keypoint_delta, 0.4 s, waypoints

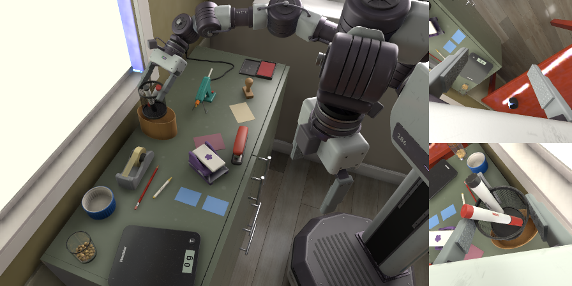R -199 677 800, -51 62 -60, -76 1 65, 79. L 170 460 322, 0 100 0, 26 0 -96, 104. Camera 871, 1 75 66, 100 -1 0

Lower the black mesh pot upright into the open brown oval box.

R498529516493501508507500496 L500500499500500500500500500
